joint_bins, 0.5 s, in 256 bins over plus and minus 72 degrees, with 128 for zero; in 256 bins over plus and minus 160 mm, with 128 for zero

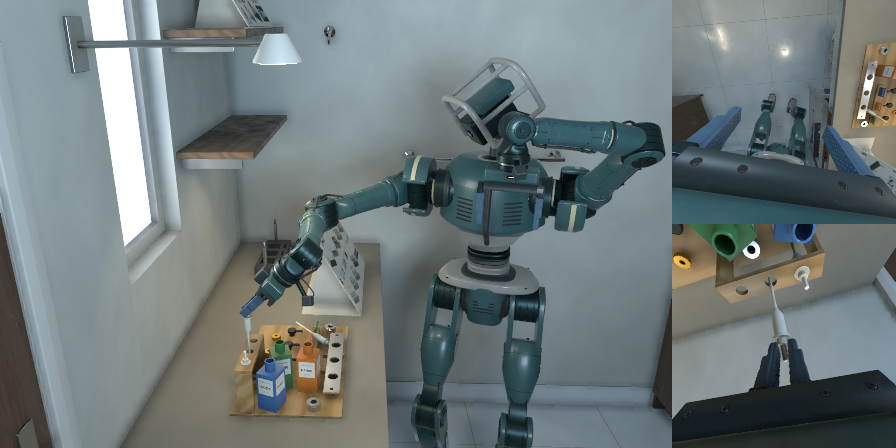R joints 79 45 -77 65 -144 93 -88, 613 -497 1040, 21 -68 -71, 96 27 2, 12. L joints 133 22 -102 88 -50 97 -116, 411 68 1261, 0 0 -100, 0 -100 0, 110. Torso joints 444. Base. Camera 1659 134 1683, -88 -34 -34, -35 94 -1

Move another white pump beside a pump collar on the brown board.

127 128 128 127 128 127 129 0 128 128 128 128 128 128 128 255 128 128 128 128
